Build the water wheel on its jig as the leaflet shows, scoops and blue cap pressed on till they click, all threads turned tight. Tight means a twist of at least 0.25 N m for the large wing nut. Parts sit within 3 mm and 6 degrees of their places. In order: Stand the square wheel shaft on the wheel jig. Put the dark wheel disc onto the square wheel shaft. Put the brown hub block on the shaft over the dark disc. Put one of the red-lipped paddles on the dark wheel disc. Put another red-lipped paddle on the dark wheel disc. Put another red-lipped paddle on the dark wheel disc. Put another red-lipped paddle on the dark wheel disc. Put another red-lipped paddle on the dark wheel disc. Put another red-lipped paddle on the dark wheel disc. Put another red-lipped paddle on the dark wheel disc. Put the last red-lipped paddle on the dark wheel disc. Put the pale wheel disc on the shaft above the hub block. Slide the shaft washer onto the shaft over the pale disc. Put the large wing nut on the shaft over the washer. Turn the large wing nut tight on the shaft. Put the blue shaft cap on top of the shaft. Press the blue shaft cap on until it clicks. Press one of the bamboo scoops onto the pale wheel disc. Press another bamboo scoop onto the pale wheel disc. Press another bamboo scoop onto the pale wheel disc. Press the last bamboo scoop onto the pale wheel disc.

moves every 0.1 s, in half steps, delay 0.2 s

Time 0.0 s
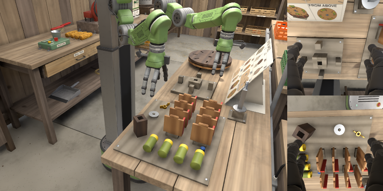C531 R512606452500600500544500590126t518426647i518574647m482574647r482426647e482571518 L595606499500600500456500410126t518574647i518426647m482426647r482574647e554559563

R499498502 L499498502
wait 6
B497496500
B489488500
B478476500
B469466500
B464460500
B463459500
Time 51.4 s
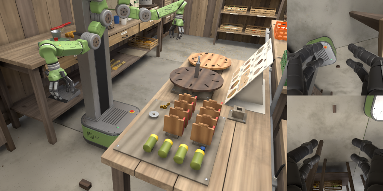C531 R390655511519598491546500589067t518458646i518541647m482542647r482458646e418600582 L568628705490599491569500428050t518533647i518467647m482467647r482533647e502580693

R498544500e500544500 L498544500e500546500
R500544500e500544500 L500544500e500544500
R500542502e500544500 L500540500e500542500
R500542500e500544500 L498540500e500542500
R498542500e500542500 L499540502e500542500
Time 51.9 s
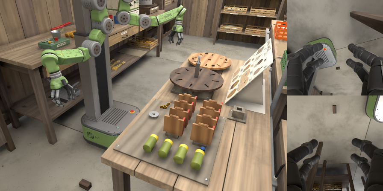C531 R390667511519598491546500589067t518458646i518541647m482542647r482458646e418612582 L568640705490599491569500428050t518533647i518467647m482467647r482533647e502592693

R498542500e500542500 L499544502e500544500
R499542502e500542500 L500542500e500544500
R500540502e500542500 L498540500e500542500
R500542500e500542500 L498540500e500542500
R498542500e500542500 L498542500e500542500
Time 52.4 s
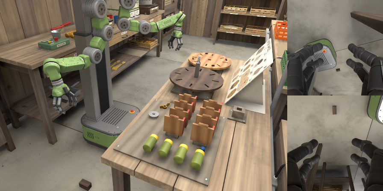C531 R390678512519598491546500589067t518458646i518541647m482542647r482458646e418623582 L569651705490599491569500428050t518533647i518467647m482467647r482533647e502604693

R498540500e500542500 L500540500e500540500
R498538500e500540500 L500538500e500538500
R500538500e500540500 L498538500e500540500
R500540500e500540500 L499540502e500542500
R498540500e500540500 L499540502e500540500
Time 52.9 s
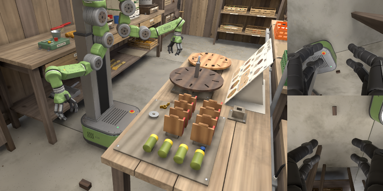C531 R390689511519598491546500589067t518458646i518541647m482542647r482458646e418635582 L568662705490599491569500428050t518533647i518467647m482467647r482533647e502615693

R498538500e500540500 L500538500e500538500
R498538500e500540500 L500538500e500540500
R500542502e500542500 L498542500e500542500
R500542502e500542500 L498542500e500542500
R498542500e500542500 L498540500e500542500
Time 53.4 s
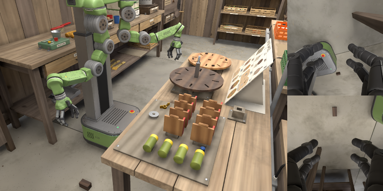C531 R390700511519598491546500589067t518458646i518541647m482542647r482458646e418646582 L569673705490599491569500428050t518533647i518467647m482467647r482533647e502626693

R498542500e500542500 L500540500e500542500
R500542500e500542500 L500542500e500542500
R500542500e500542500 L498542500e500542500
R500538500e500540500 L499538502e500540500
R498538500e500540500 L499538502e500540500
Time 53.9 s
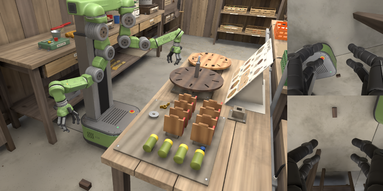C531 R390712511519598491546500589067t518458646i518541647m482542647r482458646e418657582 L568685705490599491569500428050t518533647i518467647m482467647r482533647e502638693

R498540500e500540500 L500540500e500540500
R498540500e500540500 L500540500e500540500
R500536500e500538500 L498536500e500538500
R500532502e500536500 L498530500e500534500
R500526502e500532500 L500526500e502530501
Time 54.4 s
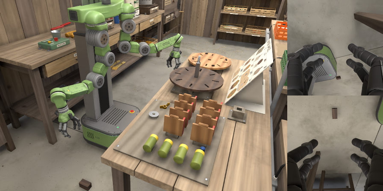C531 R390723511519598491546500589067t518458646i518541647m482542647r482458646e418670582 L568697705490599491569500428050t518533647i518467647m482467647r482533647e502651693

R498520500e500526500 L500520500e502524501
R498512500e500516498 L498512500e500514500
R500506500e498508499 L499506502e500506500
hold
hold
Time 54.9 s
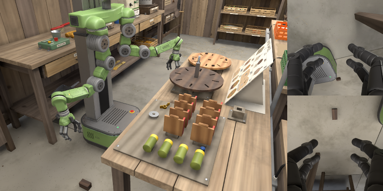C531 R390728511519598491546500589067t518458646i518541647m482542647r482458646e418676582 L568701705490599491569500428050t518533647i518467647m482467647r482533647e502656693

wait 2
R498502500e500502500 L498502500e500502500
R498508500e500506500 L498506500e500508500
R498516500e500514500 L500514500e500516500
R500522502e500522500 L500522500e500522500
R500528502e500528500 L500528500e500526500
